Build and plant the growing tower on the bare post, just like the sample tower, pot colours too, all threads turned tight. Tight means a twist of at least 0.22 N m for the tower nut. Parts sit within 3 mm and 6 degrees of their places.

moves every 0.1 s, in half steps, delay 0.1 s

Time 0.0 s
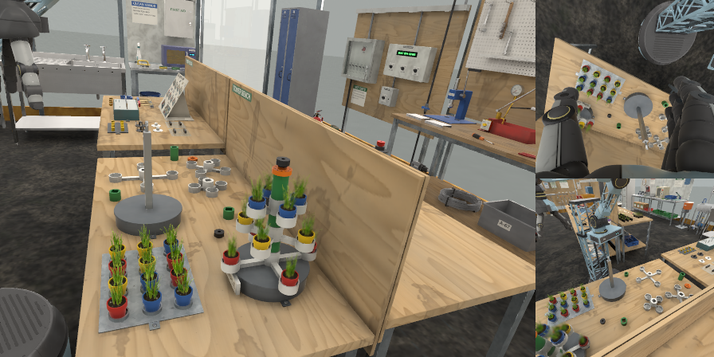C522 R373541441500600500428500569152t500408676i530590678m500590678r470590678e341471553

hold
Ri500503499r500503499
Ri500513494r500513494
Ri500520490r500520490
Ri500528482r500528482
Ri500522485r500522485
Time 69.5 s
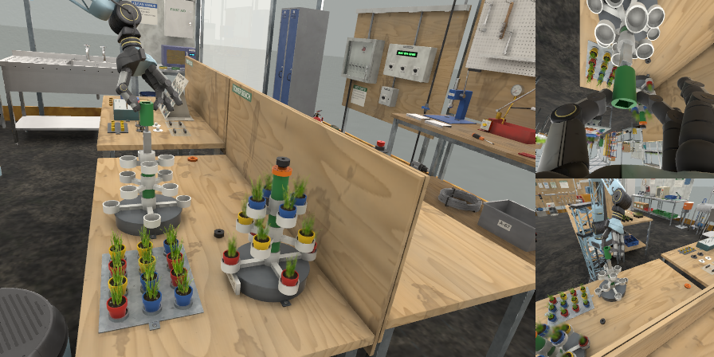C522 R411561527533587462574501567037t500468676i530595676m500528678r470597676e291451512

R500538500
R500540500
R500546500
R500554500
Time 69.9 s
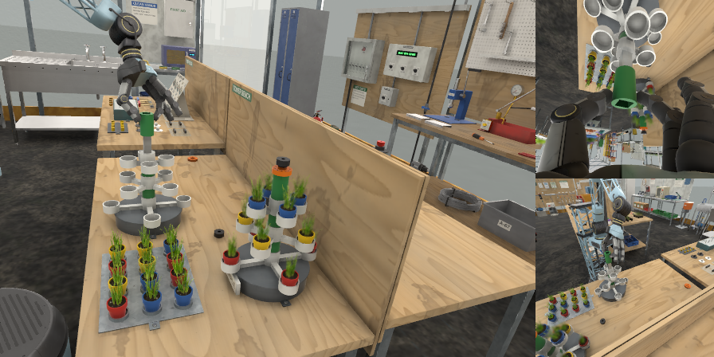C522 R411571527533587462574501567037t500468676i530595676m500528678r470597676e296453515

R500560500
R500556500
R500540500t500510497m500487497
R500520500t500507498m500490498
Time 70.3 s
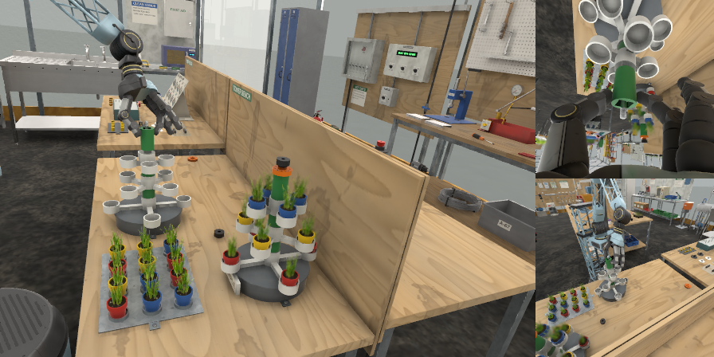C522 R411581527533587462574501567037t500468676i530595676m500528678r470597676e300454518

R500506500t500503499m500497499
R500504500t500499500m500500499
Rm500501500
Rt500499500
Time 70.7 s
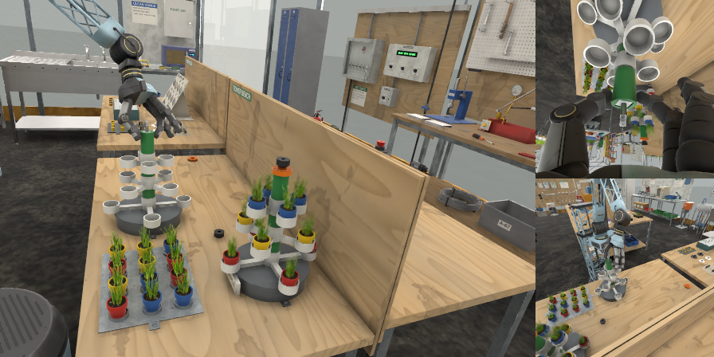C522 R411583527533587463574501567039t500467676i530595676m500529677r470597676e301454518

Rt500499500m500501500
Rt500497500m500503500
Rt500492500i500510495m500508500r500509495
Rt500491500i500517491m500508500r500516491
Rt500494500i500517490r500516490
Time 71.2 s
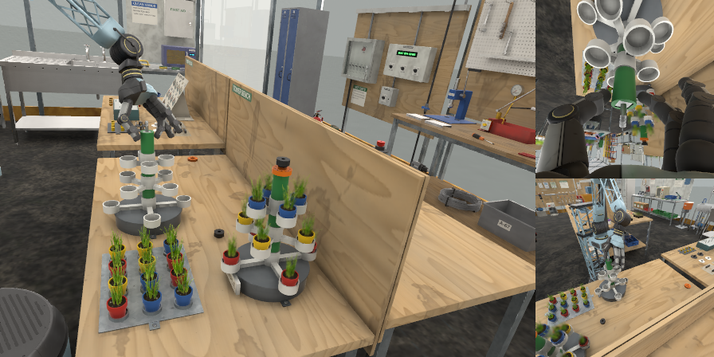C522 R411583527533587463574501567048t500463676i530599674m500534678r470601674e301455519

Rt500498500i500516489r500514490
R496490505t500498500i500514489m500503500
R489474513t500495500i500511492m500506500r500508494
R482466530i500507495
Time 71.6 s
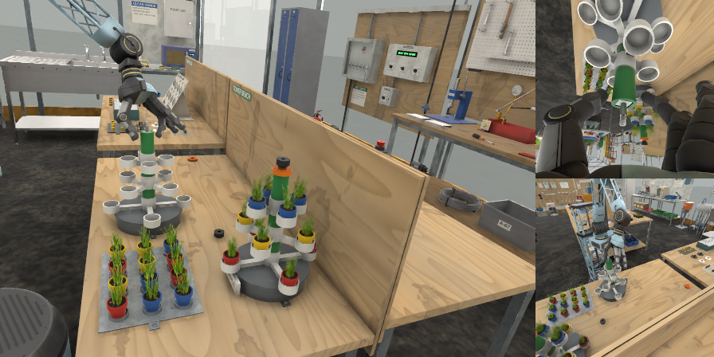C522 R410582528533587463574501567058t500458676i530619661m500539678r470613667e301454518

R477468550i500503497r500507494
R478484579501502502500i500501499r500505496
R485500605504502503500r500505496
R492516619505504506500e538518543
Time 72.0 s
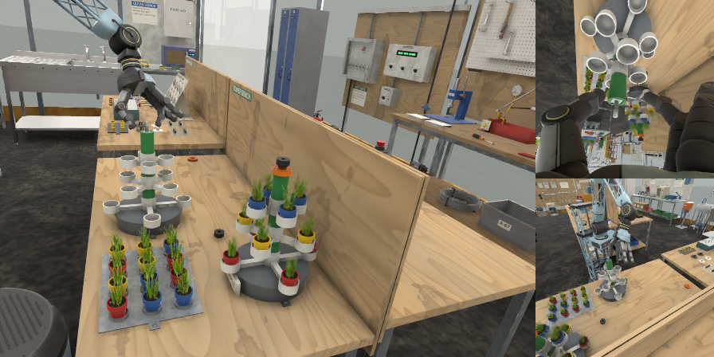C522 R406577541533587463574500567066t500454676i530622660m500544678r470618663e297454519

R498528625508506507500i500504496r500505496e551526550
R503536623512510510500r500504496
R507540622513510511500r500503497
R510542619515510512500i500504496
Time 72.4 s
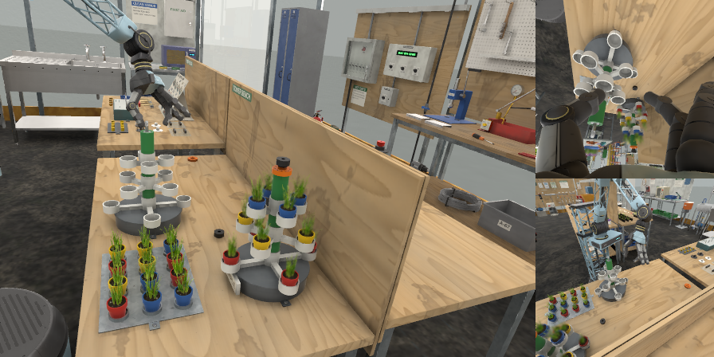C522 R406584570524591468578501562066t500454676i530622660m500544678r470624658e310461533

R510544619517512511500i500503497
R511544616519512510500
R512546618520512512500
R513548615522514511500
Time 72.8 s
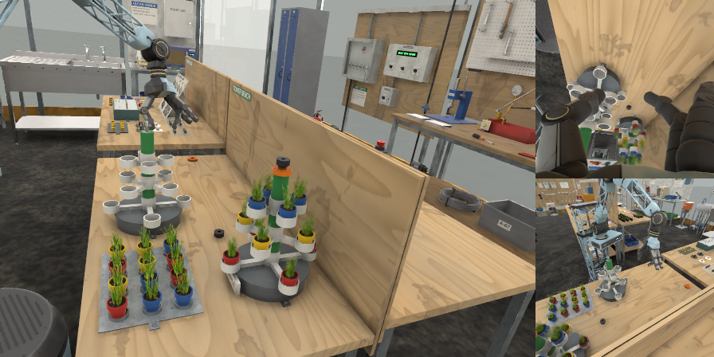C522 R407592593515596476583501556066t500454676i530621660m500544678r470625657e319468542

R515548614522514511500i500503497
R515548614522514511500
R515550614523514510500
R514552612523514509500i500503497
